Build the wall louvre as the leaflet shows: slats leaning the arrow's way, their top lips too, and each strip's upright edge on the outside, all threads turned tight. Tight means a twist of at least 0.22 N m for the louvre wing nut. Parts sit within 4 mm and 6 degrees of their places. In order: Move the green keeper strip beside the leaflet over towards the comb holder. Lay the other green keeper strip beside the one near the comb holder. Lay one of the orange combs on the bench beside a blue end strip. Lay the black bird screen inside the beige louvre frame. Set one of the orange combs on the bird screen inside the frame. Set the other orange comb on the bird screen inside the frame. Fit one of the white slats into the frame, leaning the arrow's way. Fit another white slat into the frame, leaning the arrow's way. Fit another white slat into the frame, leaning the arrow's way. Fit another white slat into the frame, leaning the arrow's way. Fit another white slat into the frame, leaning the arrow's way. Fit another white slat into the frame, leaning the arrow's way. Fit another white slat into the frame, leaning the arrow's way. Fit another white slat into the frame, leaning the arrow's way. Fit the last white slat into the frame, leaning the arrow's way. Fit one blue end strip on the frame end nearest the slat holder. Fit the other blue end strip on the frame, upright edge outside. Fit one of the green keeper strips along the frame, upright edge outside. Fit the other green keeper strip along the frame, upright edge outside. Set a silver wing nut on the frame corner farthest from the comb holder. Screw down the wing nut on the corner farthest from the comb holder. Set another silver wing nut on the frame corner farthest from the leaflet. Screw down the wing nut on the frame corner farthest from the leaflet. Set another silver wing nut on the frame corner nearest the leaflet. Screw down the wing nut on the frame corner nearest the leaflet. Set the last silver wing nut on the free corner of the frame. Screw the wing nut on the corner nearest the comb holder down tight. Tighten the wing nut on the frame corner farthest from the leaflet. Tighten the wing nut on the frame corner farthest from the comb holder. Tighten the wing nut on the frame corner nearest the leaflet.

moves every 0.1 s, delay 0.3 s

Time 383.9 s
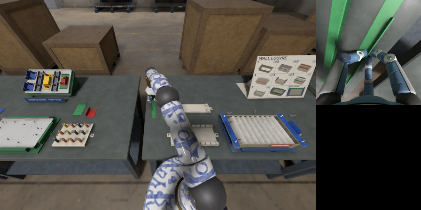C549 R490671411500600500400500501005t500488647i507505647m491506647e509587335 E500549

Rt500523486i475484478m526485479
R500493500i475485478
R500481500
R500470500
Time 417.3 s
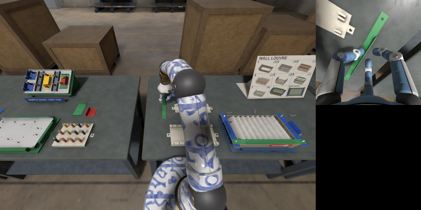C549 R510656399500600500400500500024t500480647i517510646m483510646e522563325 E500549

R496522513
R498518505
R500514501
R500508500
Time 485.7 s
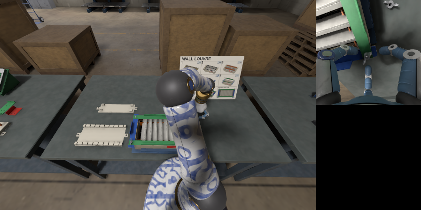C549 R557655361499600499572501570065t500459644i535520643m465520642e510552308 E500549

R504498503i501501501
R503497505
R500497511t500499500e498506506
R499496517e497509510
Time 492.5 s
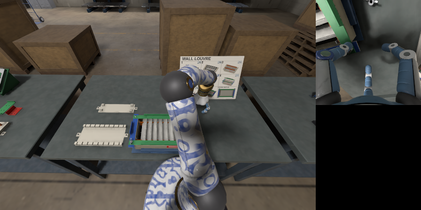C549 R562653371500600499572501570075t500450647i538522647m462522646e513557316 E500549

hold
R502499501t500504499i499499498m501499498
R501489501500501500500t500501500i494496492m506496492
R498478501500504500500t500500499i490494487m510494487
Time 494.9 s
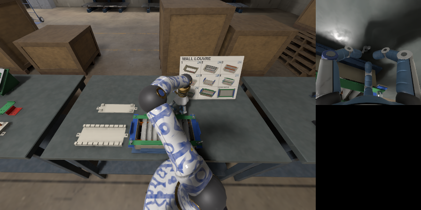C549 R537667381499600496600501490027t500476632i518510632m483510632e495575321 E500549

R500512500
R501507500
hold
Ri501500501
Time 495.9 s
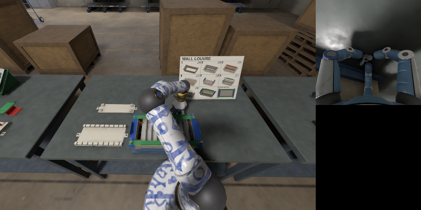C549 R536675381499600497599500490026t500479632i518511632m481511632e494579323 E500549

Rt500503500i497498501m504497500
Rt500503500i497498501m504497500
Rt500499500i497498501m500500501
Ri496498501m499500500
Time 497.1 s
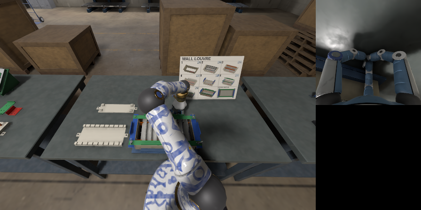C549 R536675381499600496599501490010t500485632i509505630m489509632e494579323 E500549

R500489500
R500475500i499499500m504492496
R500462500
R500454500e501481487
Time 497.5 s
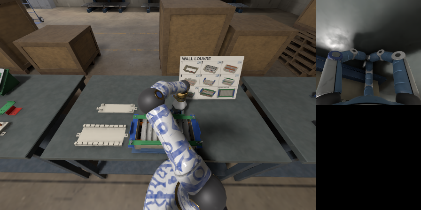C549 R536673381499600496599501490009t500485632i509505630m490508632e494578322 E500549

R491450497500491500500e498478481
R479452494500479500500
R465468490500466500500m504491495
R454488487501455501500
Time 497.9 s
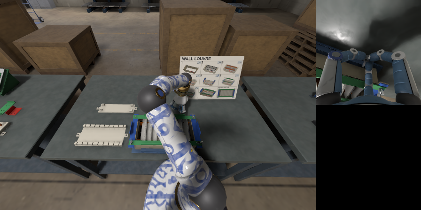C549 R534655380499600497600501495010t500485632i509505630m489508632e494569316 E500549

R448500486501449501500i500500501e492485473
R446503485500448501500e492488476
R446504485500448501500e495489478
R447504485501447501500e497490480
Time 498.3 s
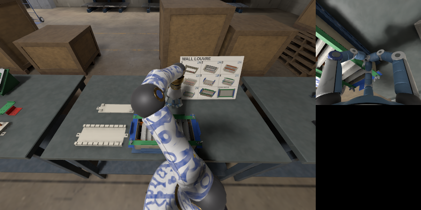C549 R516647375500600498584501555010t500485633i509505631m489507632e491560303 E500549

R447503484501448501500e498492483
R447503485500448501500e498494486
R449503486500449501500e497497490
R451503486501452501500e497498492
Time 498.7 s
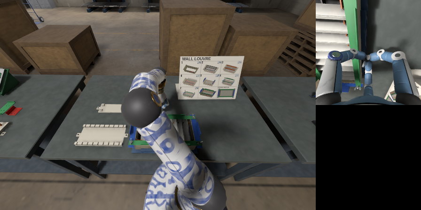C549 R496648370501600499529501596010t500485633i509505631m489507632e489555294 E500549

R458503487501459501500e497500494
R467502490500467500500
R477501494500477500500
R486501496500486501500t500506496i501499500
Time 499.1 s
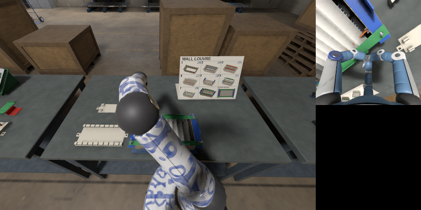C549 R472650363501600500450500587010t500485633i509505631m489507632e488555290 E500549

R494501498500494501500t500505497i503500501m503495497
hold
hold
R501499500500500500500t500505496
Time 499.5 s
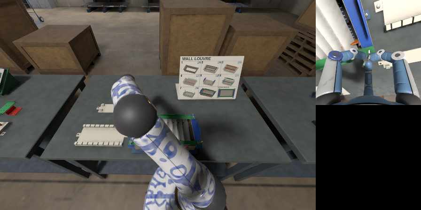C549 R465650361501600500430500572010t500485633i509505631m489507632e487555290 E500549

R500500500
R500502500500500498500
R499504501500500496500
R499505501500500495500
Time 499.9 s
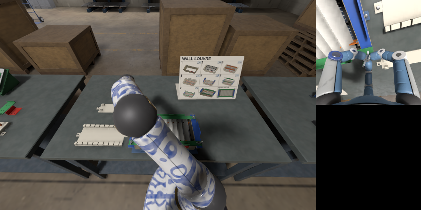C549 R465650361500600500430500572011t500485632i511506632m489507632e487555290 E500549

R499505501501500496500
R500505501501500497500
R500504501
R500504500
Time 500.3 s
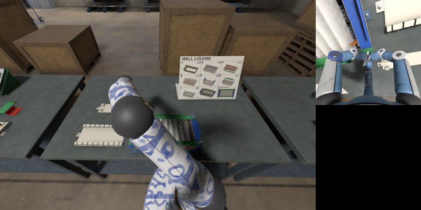C549 R464653361507600500430504572012t500485632i511506632m489507632e484558290 E500549

R500504500
R500504500
R500504500t500505497i499500499
R501504500
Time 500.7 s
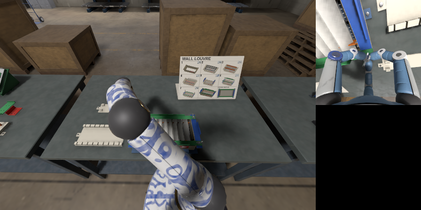C549 R464654362508600501430505572012t500485632i511506632m489507632e483559291 E500549

R501504500
R500503500
R500501500t500503499i499500499m502496499
Ri498499499m502496499
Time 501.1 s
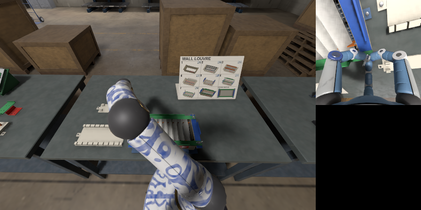C549 R465656362508600501430505572011t500485632i511506631m489507632e483559291 E500549

Rt500504498i497499498m503495497
Rt500503498i498499499m503496498
R501500500499500501500t500501499i499500500m501498499
R501499500499500502500t500499500i501501500m499500500
R502498501500500502500t500499500i502501500m499500500
R502498501500500502500t500498500i503501500m498501500
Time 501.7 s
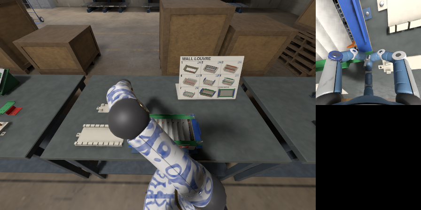C549 R465656362507600500430505572011t500485632i510506631m489508632e483559291 E500549

R502497501500500503500t500497500i503501500m497501500
R502497501500500503500t500495500i505503500m494503500
R501498501500500502500t500490501i510506501m488505500
R500498501500500502500t500486502i514508502m482508501
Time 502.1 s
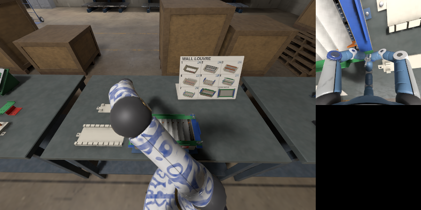C549 R465656362504600500430503572016t500482632i513507631m487509632e485558292 E500549

R499498502t500486506i516510508m483509507
R499498503499500501500t500484513i516510514m487508513
Rm494504510
R498500502i506504507m496502507
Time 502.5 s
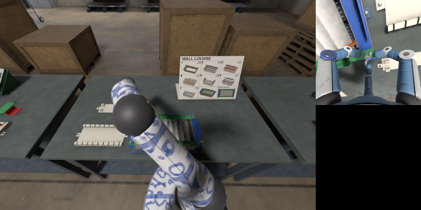C549 R465655363501600500430501572048t500468635i526515634m471517635e486557292 E500549

R498500502t500497502i502501502
R498500503t500499500
R497498503t500500499
R495497503t500499500
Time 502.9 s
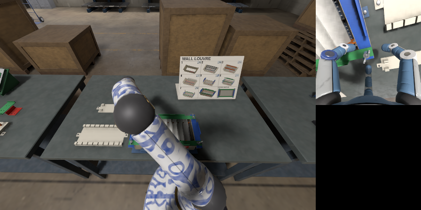C549 R464655363501600499430501572071t500457647i538522646m463522646e486558293 E500549

R490497499t500499500
R484497496
R481496500e491507499
R480496508e490512504
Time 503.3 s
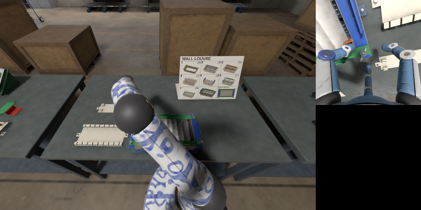C549 R462654364501600499430501572072t500456646i538522646m462522646e485559294 E500549

R484496515
R490496520t500502500
R500497520t500504500
R509498517t500505500
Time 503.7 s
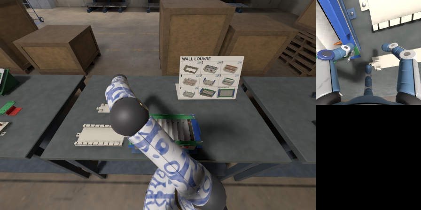C549 R454652367501600499430501572074t500452646i538522646m462522646e482564296 E500549

R517499509501499501500t500506500
R522500502
R521500493
R516500487t500498500
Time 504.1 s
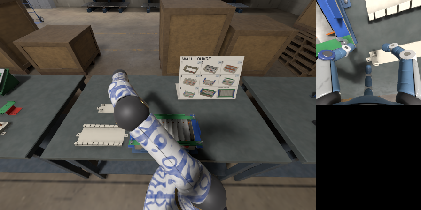C549 R456652373500600499430501572070t500458646i538522646m462522646e483566300 E500549

R507500483t500495500
R499500482t500494501
R490500486t500494501
R483500491t500495501e491504494
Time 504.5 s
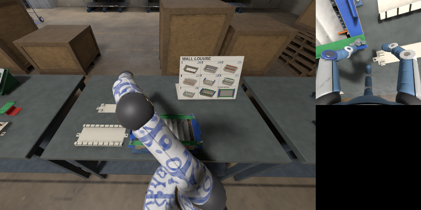C549 R462652369500600500430500571068t500461646i538522646m462522646e486560296 E500549

R479500499t500496500e489510500
R480500506t500499500e491513506
R486500513
R493500518t500504500
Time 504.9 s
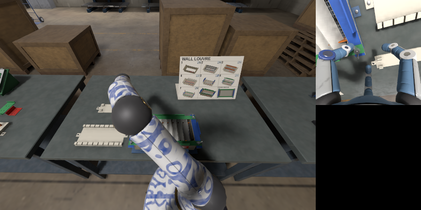C549 R456652365500600500430500571074t500453647i538522646m462522646e483561294 E500549

R502500518t500506499
R511500515t500507499
R518500508t500506499
R523500501t500504500
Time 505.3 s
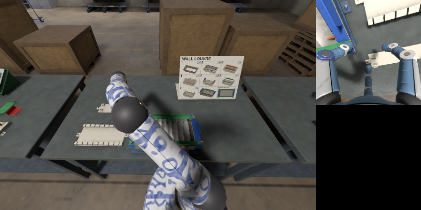C549 R453652372500600500430501571074t500452647i538522646m462522646e482566299 E500549

R521500493
R516500486t500498500
R507500482t500495501
R498500482t500494501
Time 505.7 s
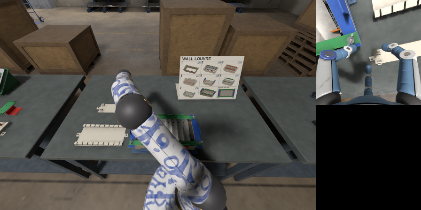C549 R461652371500600500430500571068t500462646i538522646m462522646e485563299 E500549

R489500487t500494501
R483500492t500494500e491505495
R480500500t500496500
R480500508
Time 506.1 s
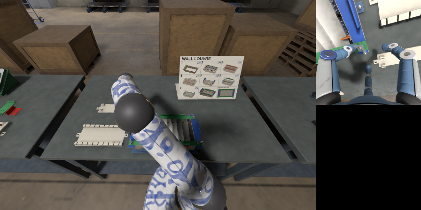C549 R460652366500600500430500571071t500457647i538522646m462522646e485559294 E500549

R486500514t500502500
R494500518t500504500
R503500517t500506500
R512500515t500507500
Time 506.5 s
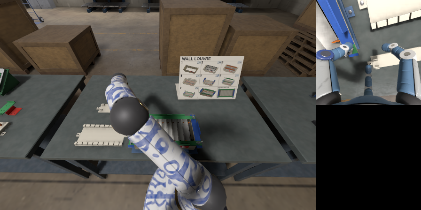C549 R453652368500600500430501571076t500450647i538522646m462522646e482564297 E500549

R519499508t500507500
R523500500
R520500492t500501500
R515500486t500497500
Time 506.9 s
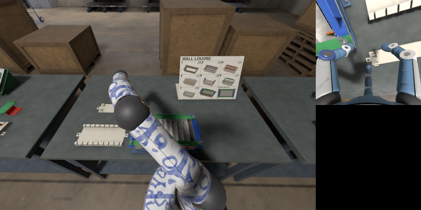C549 R458652373500600500430500571069t500460647i538522646m462522646e483565300 E500549

R507500483t500495500
R498500482t500494500
R488500486t500494500e493500490
R482500493
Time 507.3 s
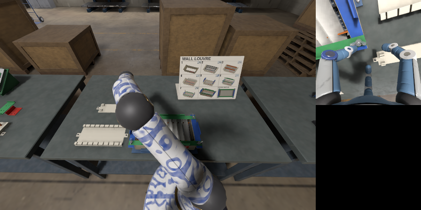C549 R462652368500600500430500571069t500460646i538522646m462522646e486560296 E500549

R479500501t500497500
R481500508
R487500514t500502500
R495500518t500504500
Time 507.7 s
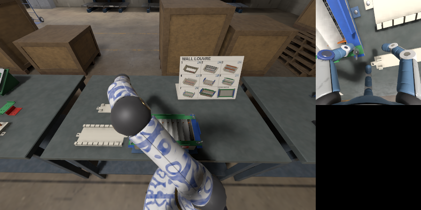C549 R456652366500600500430500571074t500452646i538522646m462522646e483561294 E500549

R505500517t500506500
R513500514t500507500
R519500507t500506500
R522500500500500500500t500503500
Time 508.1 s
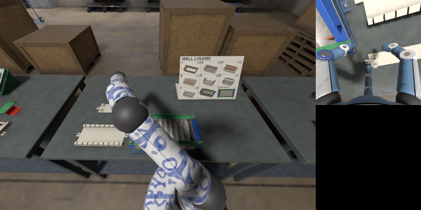C549 R453652372500600499430501571074t500452647i538522646m462522646e482566300 E500549

R520500491
R515500485t500497501
R506500483t500495501
R497500483t500494501
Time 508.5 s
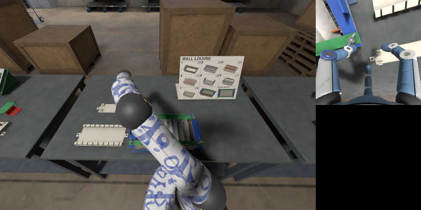C549 R461653371500600500430500572068t500462646i538522646m462522646e485563299 E500549

R487500487t500495500e493500489
R482500492t500495500
R481500500t500497500
R484500507
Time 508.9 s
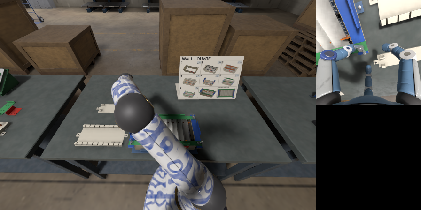C549 R460653366500600500430500571071t500457647i538522646m462522646e484560294 E500549

R491500507t500502500
R496500503t500504500
Rt500506500
Rt500507499
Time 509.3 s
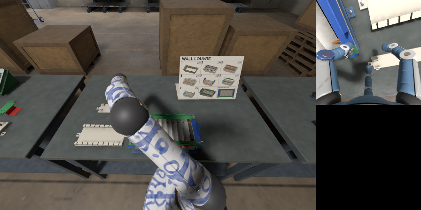C549 R454653367500600499430501571075t500450647i538522646m462522646e482563296 E500549

Rt500508499
Rt500508499
Rt500508499
R500499501t500504500i499499499m501500499
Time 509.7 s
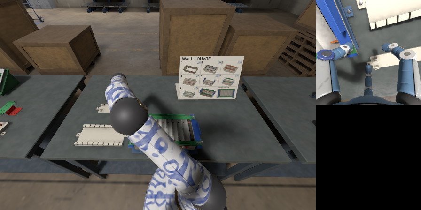C549 R454653367500600499430501571074t500452647i538522646m462522646e482563296 E500549

R500490501t500501500i494496492m506497492
R500479501t500499500i490494486m510494486
R501475501i490495488m509494488
R501479501i491495494m509495494
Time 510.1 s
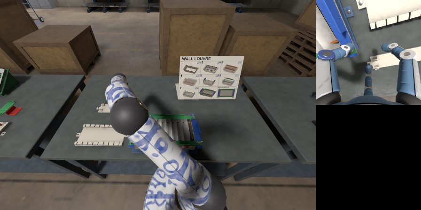C549 R453650367500600500430500571067t500453647i533519642m467519642e482563295 E500549

R501488500t500503500i500500501m500500501
Rt500512499i495497497m505497497
R500499500t500503500i497498499m503498499
Rt500504494i495497499m505497499
